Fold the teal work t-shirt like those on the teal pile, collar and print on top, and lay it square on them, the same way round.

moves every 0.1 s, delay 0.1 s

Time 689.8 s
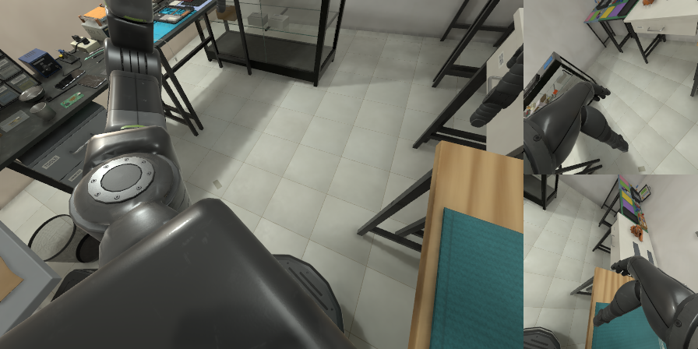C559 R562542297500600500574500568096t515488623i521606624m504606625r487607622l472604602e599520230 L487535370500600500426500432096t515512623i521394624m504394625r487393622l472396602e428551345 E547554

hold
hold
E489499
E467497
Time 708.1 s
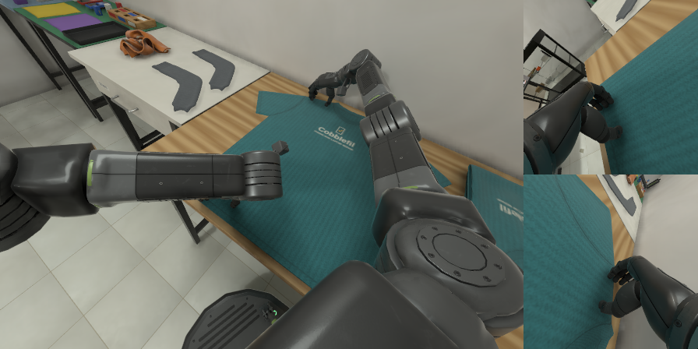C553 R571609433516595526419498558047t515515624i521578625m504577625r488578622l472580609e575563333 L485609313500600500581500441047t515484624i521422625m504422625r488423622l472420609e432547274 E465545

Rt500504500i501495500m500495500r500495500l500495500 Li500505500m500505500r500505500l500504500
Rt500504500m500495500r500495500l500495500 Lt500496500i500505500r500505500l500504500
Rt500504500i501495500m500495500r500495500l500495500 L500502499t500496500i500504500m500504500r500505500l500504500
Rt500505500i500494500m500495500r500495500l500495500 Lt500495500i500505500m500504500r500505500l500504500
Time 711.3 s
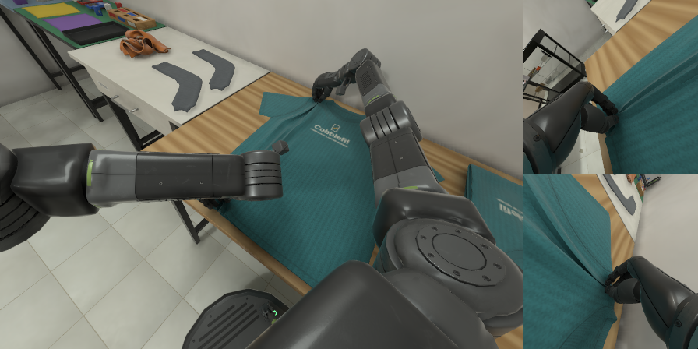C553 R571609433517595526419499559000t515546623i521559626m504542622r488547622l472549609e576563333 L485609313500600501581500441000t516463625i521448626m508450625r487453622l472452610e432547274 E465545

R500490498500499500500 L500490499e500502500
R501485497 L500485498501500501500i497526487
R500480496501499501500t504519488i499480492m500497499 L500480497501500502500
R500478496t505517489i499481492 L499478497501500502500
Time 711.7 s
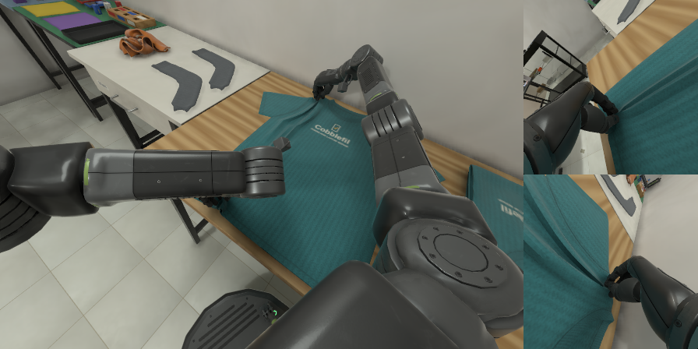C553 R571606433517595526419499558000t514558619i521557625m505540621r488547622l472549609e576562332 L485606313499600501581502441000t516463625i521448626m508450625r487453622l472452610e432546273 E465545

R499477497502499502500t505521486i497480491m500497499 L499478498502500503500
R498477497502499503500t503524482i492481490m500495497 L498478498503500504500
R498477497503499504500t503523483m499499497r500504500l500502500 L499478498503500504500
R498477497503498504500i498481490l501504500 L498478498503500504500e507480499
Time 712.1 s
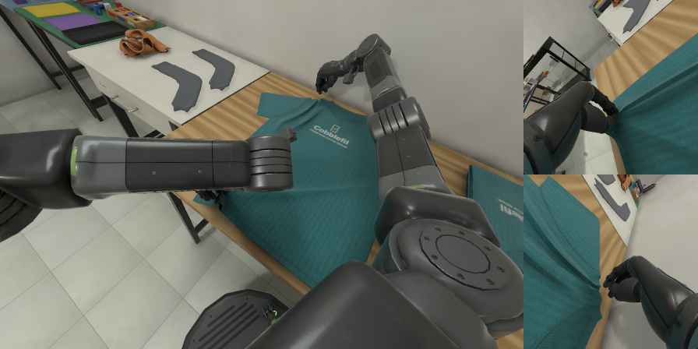C553 R571598433514595528418495557000t514559618i522553625m505539621r488547622l472549609e578560331 L485597312494600504581507441000t517463625i522448626m508450625r487453622l472452610e433542273 E465545

R496478497503498504500t506519486i497484492 L497479498502500504500e506478498
R495478497503498504500t506515490i497487494 L496479498502500504500e504474496
R496480497502499504500t506514490 L496481498502500503500e506476496
R497483497502499503500i499486493 L496483498503500503500e506479496
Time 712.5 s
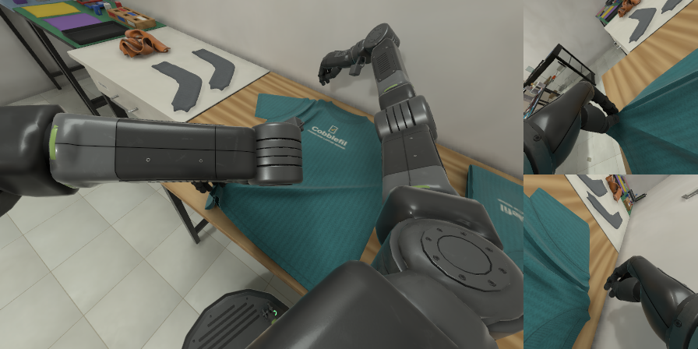C553 R569589432508594532417488555000t513565614i521549622m505540619r488551622l473553609e580559331 L483589312489599507580513442000t517463625i522448626m508450625r487453622l472452610e434533272 E465545

R497487497i498488493 L497487498e503487497
R497490497501500501500m500499500 L497491498501500501500
R497494498501500501500i499488494 L498495499
L499497499
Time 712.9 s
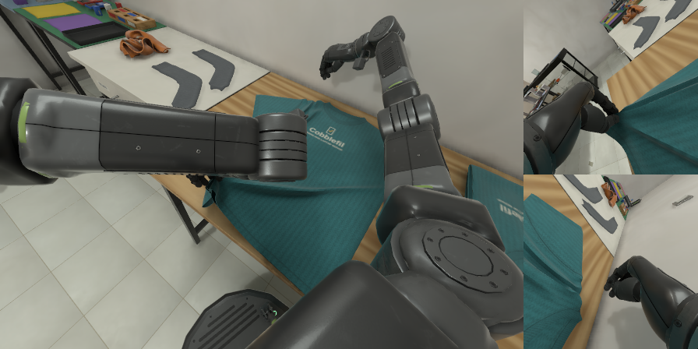C553 R568584432505594534417485554000t512567613i520547621m505540619r488551622l473553609e581558331 L482584312486599510580517442000t517463625i522448626m508450625r487453622l472452610e434527270 E465545

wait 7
Rt507512491
hold
hold
R499499497499500500500t506506495i499493496m500503501r500503500l499503500 L499499498
R497500495498500500500t503483506i500508501m499515504r499511501l498510501 L498499497
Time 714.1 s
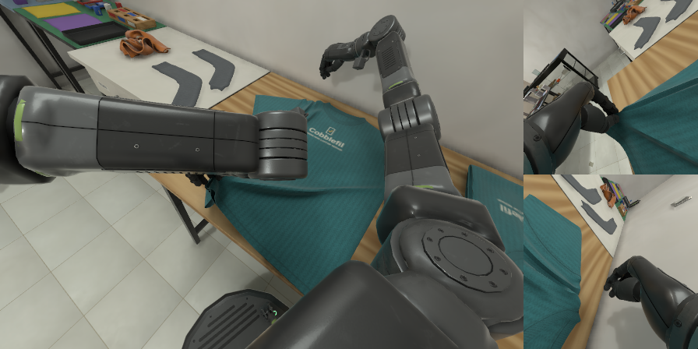C553 R568584433504594534417484553000t513567613i521547622m504540620r488551622l473553609e581558330 L482584312486599510580517442000t517463625i522448626m508450625r487453622l472452610e435527270 E465545

R495502493497500500500t501462511i501524504m499531506r499520500l499521501 L497499495501500501500
R494504491496501501500t499455512i500522504m498534507r500523500l501520500 L496499494
R492506490495501501500t499455513i500522504m498534509r501515499l501514499 L495498493
R491507488494501501500i500523505m499533511r501508499l501507499 L494498492e497493497
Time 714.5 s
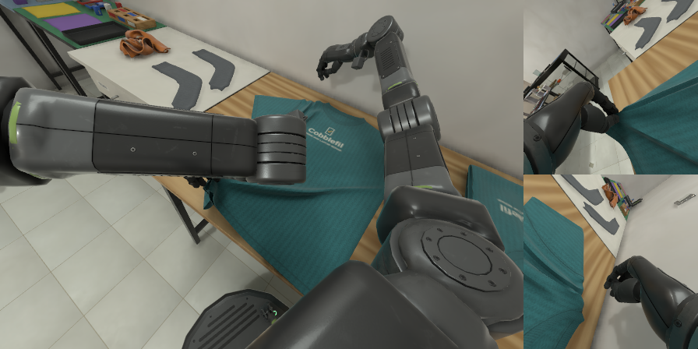C553 R566585431504595531417486554000t515566610i522551621m505541614r487569622l472572611e582558330 L481584311485598511579518442000t517463625i522448626m508450625r487453622l472452610e434527270 E465545

R490507488494500501500t499457514m497531511 L494498491e499488496
R491508487493501501500t500460511i500523505m500517504 L494498491500500501500e499487494
R491507488493501501500t502485502i499508500m501506501 L494498491e500490496
R490507488493501501500 L494498491501500501500e498494497
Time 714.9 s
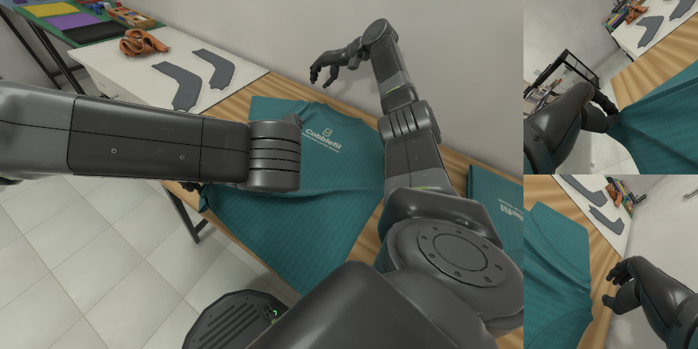C553 R563589426503598522418490556033t514524624i522573626m503573625r488577621l472578610e583561329 L479583308485598511579519442000t517463625i522448626m508450625r487453622l472452610e432523268 E465545

R489508488493501501500t501497500 L493499491
R490508488493501501500 L493499491
R490507488494501501500 L494498491
R491508487494501502500 L494498491500500501500
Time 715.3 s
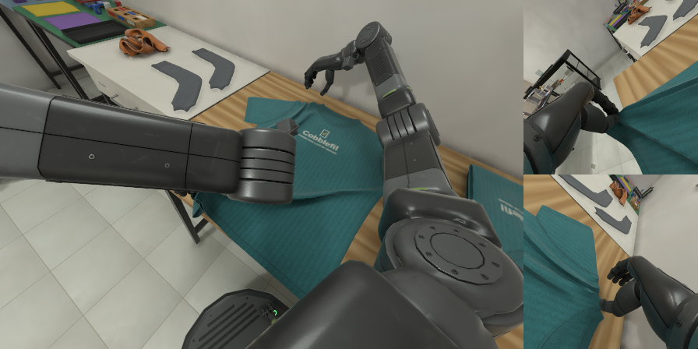C553 R559592422502599512419494558044t515517624i521577625m504576625r488577621l472578610e583562329 L476583305484598512579520442000t517463625i522448626m508450625r487453622l472452610e430521267 E465545

R492507488494501502500 L494498492
R493506490494500501500 L495499493501500501500
R492504492495500500500 L496499494
R494503494497500500500 L497499495
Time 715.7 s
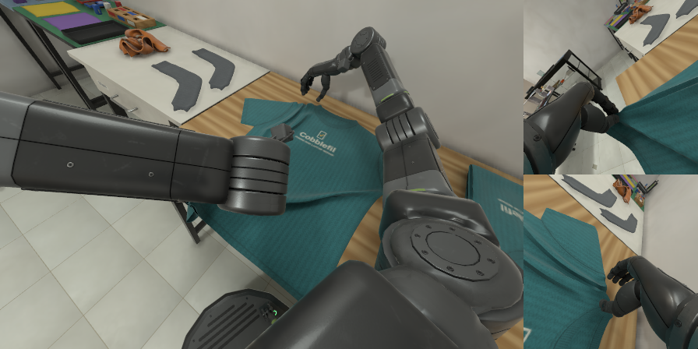C553 R556596417500600504420498560044t515517624i521577625m504576625r488577621l472578610e584564329 L474583303483598512579521442000t517463625i522448626m508450625r487453622l472452610e428520266 E465545

R497501495 L498498496
R499499497499500501500
hold
hold
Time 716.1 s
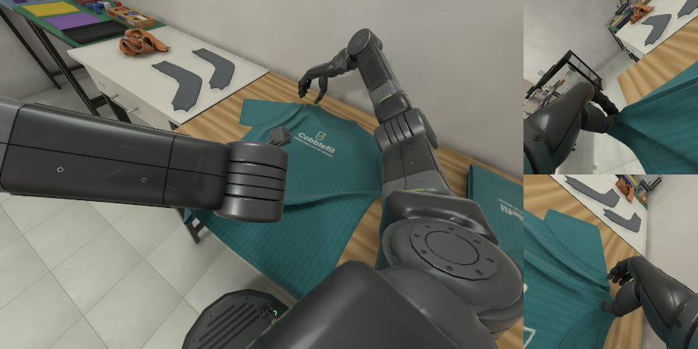C553 R554597416499600500420499560044t515517624i521577625m504576625r488577621l472578610e583564329 L473582301483598512579521443000t517463625i522448626m508450625r487453622l472452610e428520266 E465545

hold
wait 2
R495503499501501500500
R491507500
R490510501500501499500
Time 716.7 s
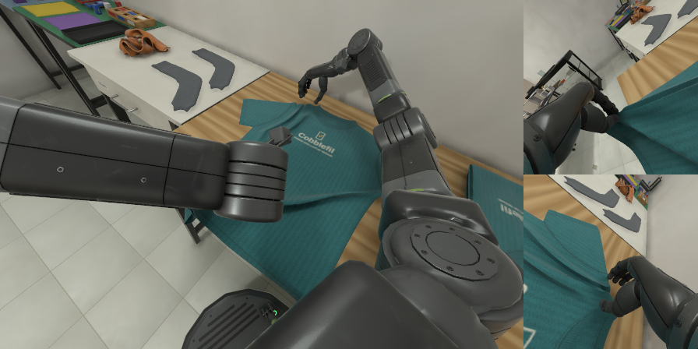C553 R554598416499600500420499560044t515517624i521577625m504576625r488577621l472578610e583565329 L473582301483598512579521443000t517463625i522448626m508450625r487453622l472452610e428520266 E465545

R491510501500501500500
R492511500500501500500 L499499499
R495511499501501500500
R496512498
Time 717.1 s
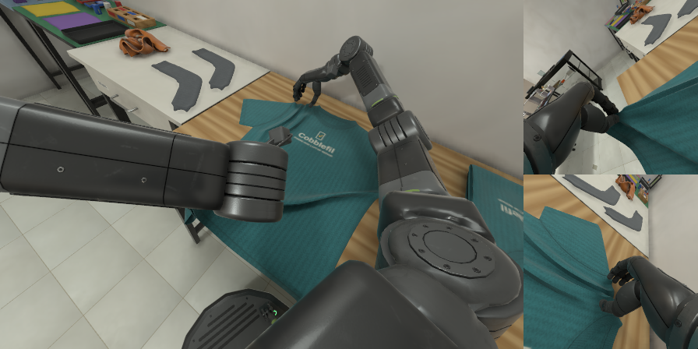C553 R550603417499600500421499561044t515517624i521577625m504576625r488577621l472578610e582567329 L474582302483598512579521442000t517463625i522448626m508450625r487453622l472452610e428520266 E465545

R498511498500501500500
R499507498
hold
hold
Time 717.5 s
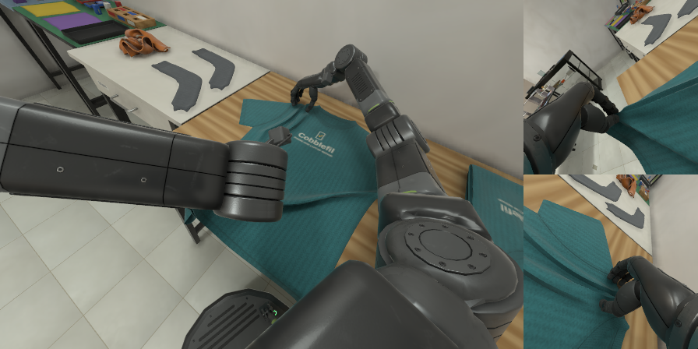C553 R549608417500600500422499562044t515517624i521577625m504576625r488577621l472578610e582569328 L473582302483598512579521442000t517463625i522448626m508450625r487453622l472452610e428520266 E465545

hold
R499500498
R499502499
R499503499
R500503498
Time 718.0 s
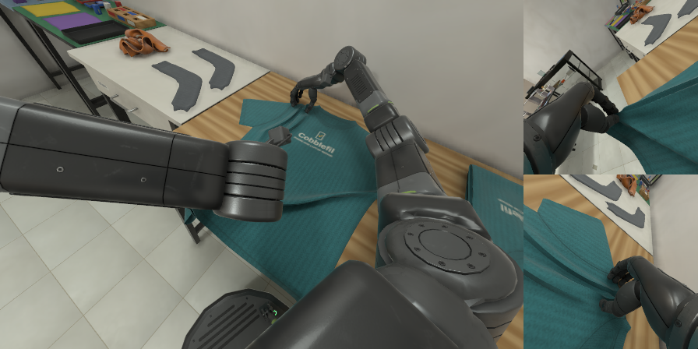C553 R549609417500600500422499562044t515517624i521577625m504576625r488577621l472578610e581569328 L473582302483598512579521442000t517463625i522448626m508450625r487453622l472452610e428520266 E465545

R500502498
R500503498
Ri500499500
hold
hold
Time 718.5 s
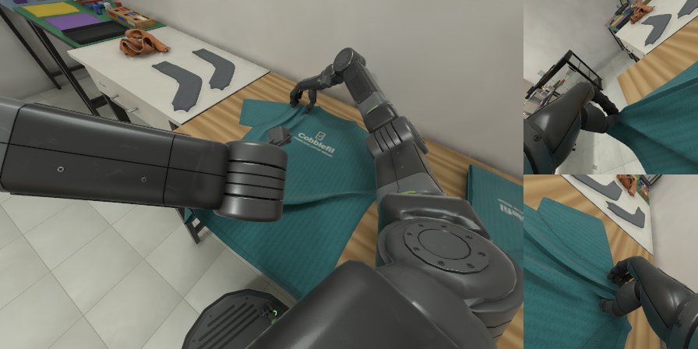C553 R549609417499600501422499562044t515517624i521576625m504576625r488577621l472578610e581570329 L473582302483598512579521442000t517463625i522448626m508450625r487453622l472452610e428520266 E465545

hold
L500499499
hold
Rt500500501
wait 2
Rt500505500i500495500m500495500r500495500l500497500
Rt500506500
Rm500495500l500497500
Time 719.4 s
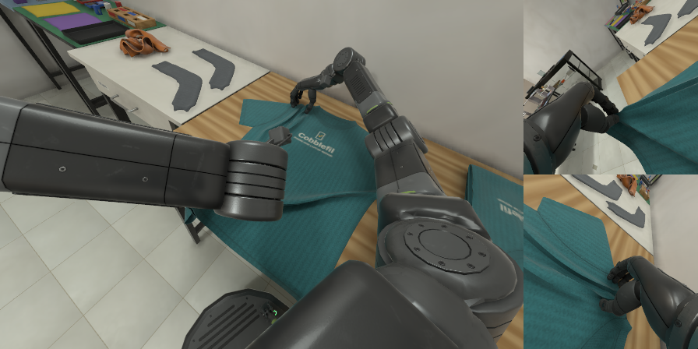C553 R549609417500600501422499562041t515518625i521574625m504574625r488575621l472577610e581570329 L474583302483598512579521442000t517463625i522448626m508450625r487453622l472452610e428520266 E465545

R500502499t500506499i500496500m500495500r500496500l500496500
Rt500506499i500496500m500495500r500496500l500496500
Rt500506500i500496500m500495500r500496500l500496500
Ri500495500m500495500r500496500l500496500
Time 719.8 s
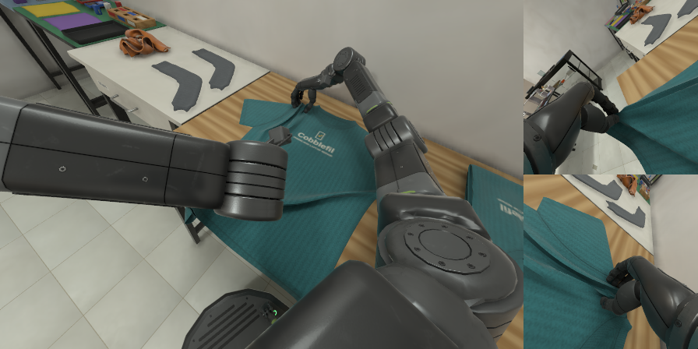C553 R549609417500600500422500562031t515523624i521569625m504568625r488569621l472572610e581570329 L474583302483598512579521442000t517463625i522448626m508450625r487453622l472452610e428520266 E465545

R500502498t500504500i500495500m500495500r500496500l500495500
Rt500506500i500495500m500495500r500496500l500495500
Rt500507500i500495500m500495500r500496500l500494500
Ri500495500m500495500r500496500l500494500
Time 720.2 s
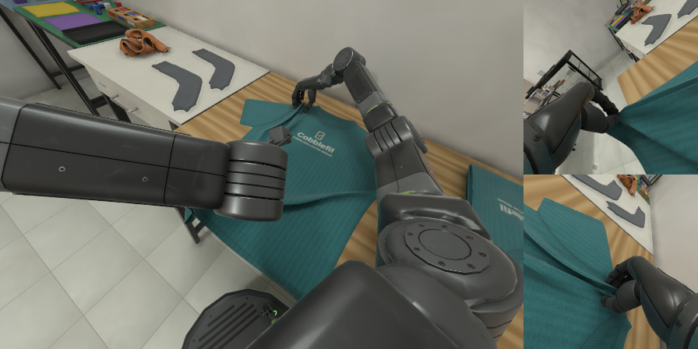C553 R549609417500600501422499562022t515525625i521564625m504562625r488564621l472567610e581570329 L473582302483598512579521443000t517463625i522448626m508450625r487453622l472452610e428520266 E465545

Rt500507499i500495500m500495500r500496500l500494500
Rt500508499i500495500m500495500r500496500l500494500
Rt500508499i500494500m500495500r500496500l500494500
Ri500494500m500495500r500496500l501494500
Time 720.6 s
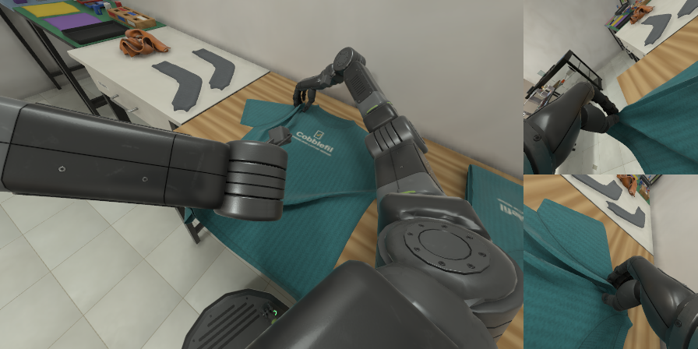C553 R549609417500600501422499562011t515531625i521558626m504556625r488560621l472559610e581570329 L473583302483598512579521442000t517463625i522448626m508450625r487453622l472452610e428520266 E465545

Rt500506500i500494500m500495500r500496500l501494500
Rt500506500i500493499m500494500r500495500l500494499
Rt501503499i500493498m500494499r500495500l500494499
Rt501508498m500497499r500493500
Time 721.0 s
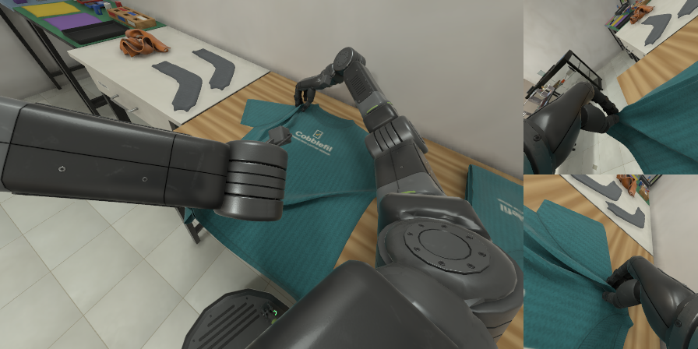C553 R549609417499600501422499562004t514533626i521553626m504551627r488554622l472551609e581570329 L473582302483598512579521443000t517463625i522448626m508450625r487453622l472452610e428520266 E465545

Rt502516495i499491497m500495497r500494500
Rt503524492i499488496m501494497r500495500
Rt503526491i498487495m501493496
hold
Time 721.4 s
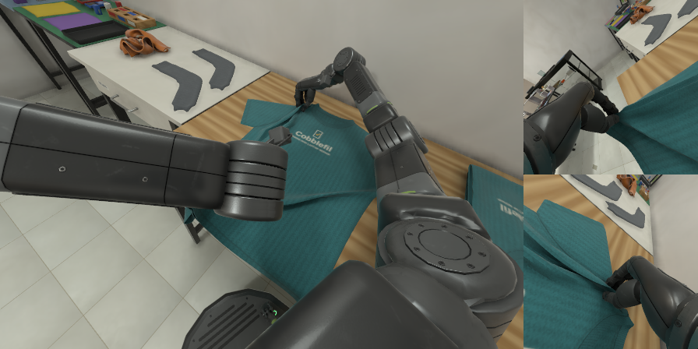C553 R549609417499600501422499562002t514534625i522551626m504551626r487548622l472548609e581570329 L474582302483598512579521443000t517463625i522448626m508450625r487453622l472452610e428520266 E465545

hold
Ri500487495
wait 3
R501499498 L499499498
R501494498501499501500 L497498497
R501488498 L496498496
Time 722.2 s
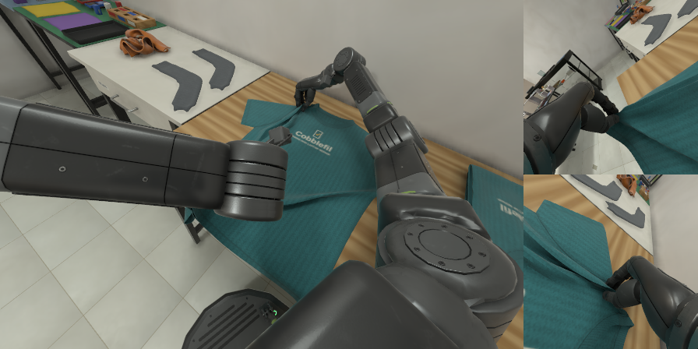C553 R549609417499600501422499562002t514534625i521551626m504551626r487548622l472548609e581570329 L473583302483598512579521442000t517463625i522448626m508450625r487453622l472452610e428520266 E465545

R501481498502499502500 L495497495501500500500
R501476497502499503500 L494496494
R501474497503499503500 L493495494501500501500
R501473497503499504500 L492495494
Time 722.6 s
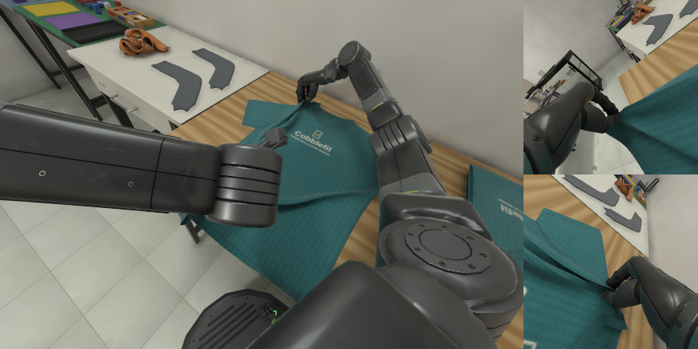C553 R549603417497600503421496561002t514534625i521551626m504551626r487548622l472548609e583568328 L472582300483598513579522443000t517463625i522448626m508450625r487453622l472452610e426520265 E465545

R501473496503499504500 L492495494501500501500
R501473496503500505500 L491494494501500501500
R500473495504500505500 L491492495
R500474495504500505500 L491491495501500502500e496491494
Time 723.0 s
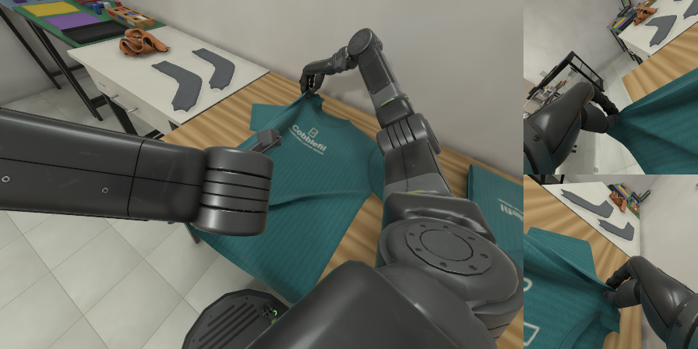C553 R549593416491599507421489560002t514534625i521551626m504551626r487548622l472548609e586566327 L468580299481597514579524443000t517463625i522448626m508449625r487453622l472452610e423518263 E465545

R501474494504500505500 L491491495e498486492
R500474494503500505500 L491490495501501502500e497483490
R500474493503500505500 L491489496e497483489
R499477493503500504500 L491490497e497484489
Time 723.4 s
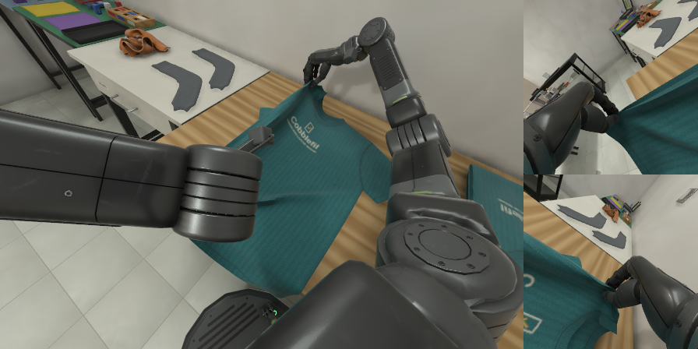C553 R549583415484598512422480559002t515534625i521551626m504551626r487548622l472548609e590565325 L465577297479597515578526443000t517463625i522448626m508449625r487453622l472452610e421514260 E465545

R499481494503500503500 L492491497501500501500e499485490
R500484496502500503500 L494492497e502485491
R500488496 L496494498e502488493
R500493497501500501500 L497496498e502493496
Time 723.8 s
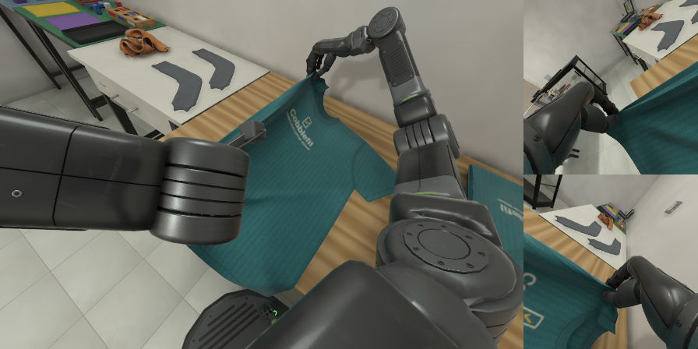C553 R549575413480597516423474558001t515534625i521551626m504551626r487548622l472548609e592563324 L462573297478596517577527443000t517463625i522448626m508449625r487453622l472452610e420507255 E465545

hold
hold
L500499499
hold
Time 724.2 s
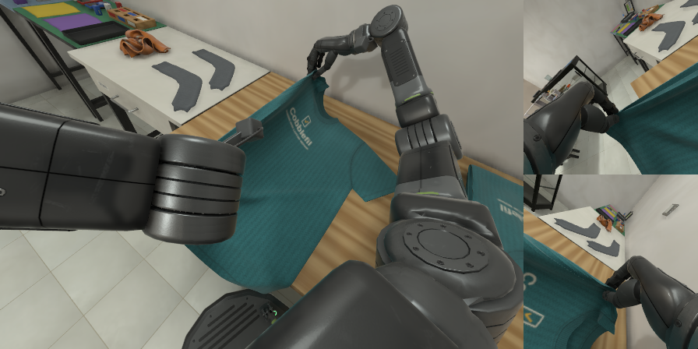C553 R549574413479596516423473558001t515535625i521551626m504551626r487548622l472548609e593563323 L461573297478596517577528443000t517463625i522448626m508449625r487453622l472452610e420506254 E465545

hold
hold
L500499497
R500498499
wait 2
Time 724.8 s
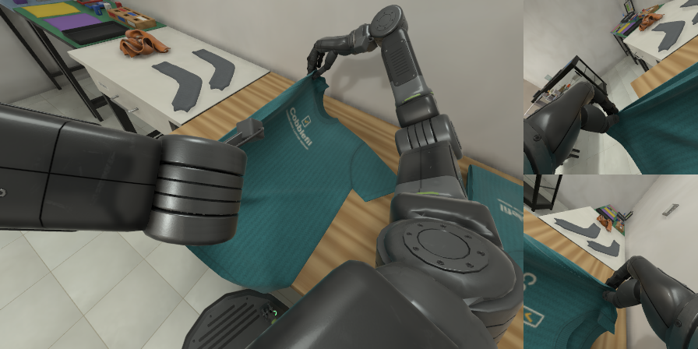C553 R549574413479596516423473558001t515535625i521551626m504551626r487548622l472548609e593563323 L461573297478596517577527443000t517463625i522448626m508449625r487453622l472452610e420506254 E465545

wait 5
R498493496501500502500 L496494497501501501500e503491494
R496486493502501503500 L492489496502501503500e504480486
R494479489503501504500 L488482493503502504500e504472478
R493474486504502505500 L485477491503502505500e502471473
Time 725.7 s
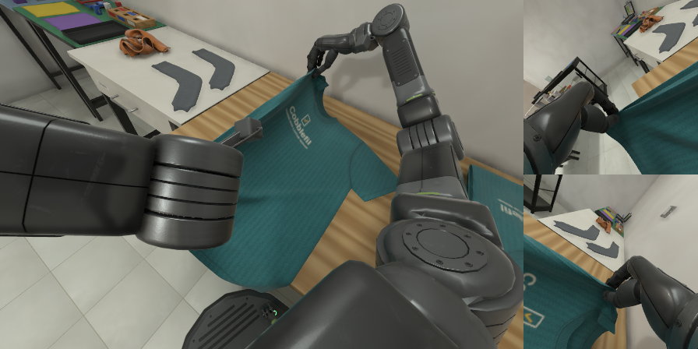C553 R548572412477596518424471558001t515535625i521551626m504551626r487548622l472548609e594563322 L460571296477596518576530442000t517463625i522448626m508449625r487453622l472452610e421502251 E465545

R491470483504502506500 L481472490504502506500e496475471
R490468482505503506500 L479470489505503506500e490482471
R489466481505503507500 L478468489505503506500e486485470
R489466480505503507500 L477467488505503506500
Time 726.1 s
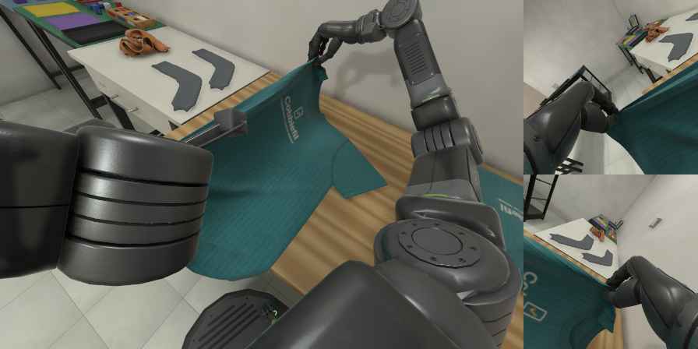C553 R544561407470592524428462558001t515535625i521551626m504551626r487547622l472548609e599561318 L453561293470592524572538442000t517463624i522447626m508449625r487453622l472452610e419492240 E465545

R489467480505502507500 L478468488505503506500
R489468480505502506500 L478468488505503506500
R489468480505503506500 L477468488505502506500
R488468479505503506500 L477468488505502506500
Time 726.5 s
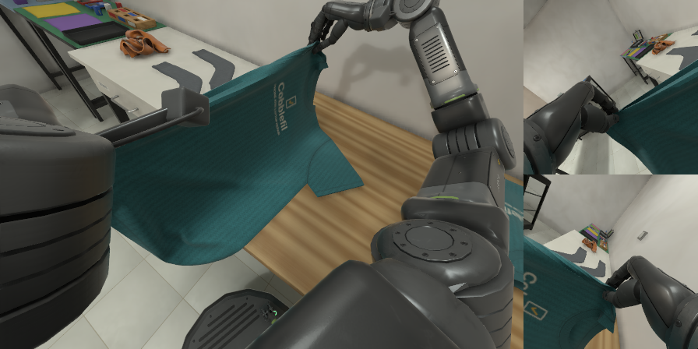C553 R540548400463587532434452558001t515535625i521551626m504551626r487547622l472548609e606556313 L443548290464588532566548442000t517462624i522447626m508449626r487453622l472452610e411488227 E465545

R488468478505503505500 L476469488505503506500
R488468478505503505500 L476469488505503506500
R488467478505503505500 L475469488505503505500
R487468478505503505500 L476470488505503505500
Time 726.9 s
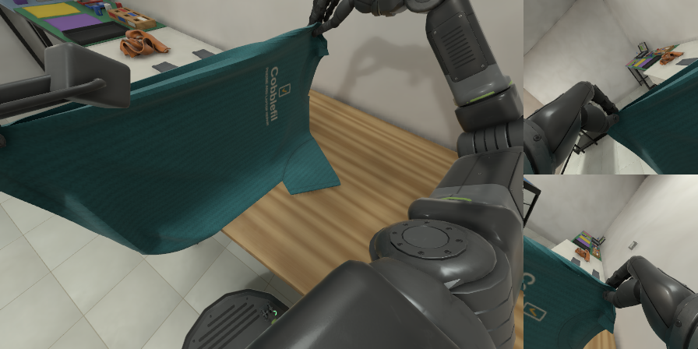C553 R535535392459582539441443557001t515535625i521551626m504551626r487547622l472548609e611550308 L434535286459582539559557443000t517462624i522447626m508449626r487453622l472452610e403489212 E465545

R487469478504502505500 L475470488505503505500
R486469478504503505500 L475470488505503504500
R486470477504503504500e491508511 L475470488504503504500e478522472
R486470476505503504500e488508514 L474470488504503504500e478526476
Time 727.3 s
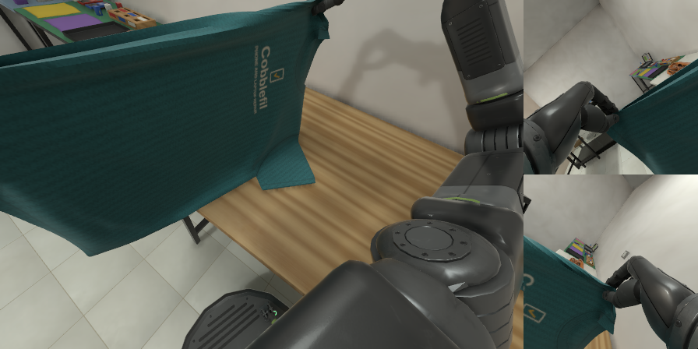C553 R530523383455577546447436555001t514535625i521551626m504551626r487547622l472548609e610550309 L424523282456577546553564444000t517462624i522447626m508449626r487453622l472452610e395494198 E465545

R485470476505503504500e484508517 L473471487505503504500e479528476
R485471476504503504500 L474472487505503504500e482527478
R485470475504503504500 L474471487505503504500e484528480
R485470475504503503500 L473471488504503504500e486526479
